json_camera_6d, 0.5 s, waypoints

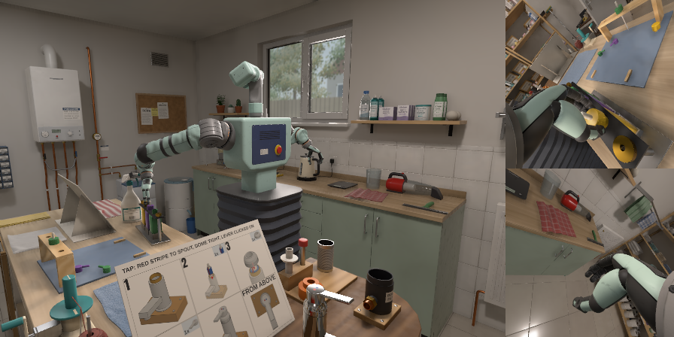R 381 -34 1839, 1 99 17, 100 -1 -1, 40, tips 12 13 104, 18 66 105, 3 66 105. L -538 168 1512, 1 99 16, -36 -15 92, 27, tips 13 -18 104, 18 -58 106, 3 -58 105. Base. Camera 571, -1 -99 -17
{"right": {"position": [0.381, -0.034, 1.839], "rotation": [0.009, -0.169, 0.986, 1.000, -0.007, -0.011], "gripper": 0.040, "thumb": [0.012, 0.013, 0.104], "index": [0.018, 0.066, 0.105], "middle": [0.003, 0.066, 0.105]}, "left": {"position": [-0.538, 0.168, 1.512], "rotation": [-0.932, 0.072, -0.356, -0.362, -0.147, 0.920], "gripper": 0.027, "thumb": [0.013, -0.018, 0.104], "index": [0.018, -0.058, 0.106], "middle": [0.003, -0.058, 0.105]}, "base": [0.000, 0.000, 0.000]}

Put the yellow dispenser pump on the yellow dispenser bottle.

{"right": {"position": [0.381, -0.034, 1.839], "rotation": [0.009, -0.169, 0.986, 1.000, -0.007, -0.011], "gripper": 0.041, "thumb": [0.012, 0.013, 0.104], "index": [0.018, 0.066, 0.105], "middle": [0.003, 0.066, 0.105]}, "left": {"position": [-0.539, 0.151, 1.509], "rotation": [-0.582, 0.144, -0.800, -0.813, -0.083, 0.577], "gripper": 0.037, "thumb": [0.013, -0.014, 0.104], "index": [0.018, -0.063, 0.106], "middle": [0.003, -0.063, 0.105]}, "base": [0.000, 0.000, 0.000]}
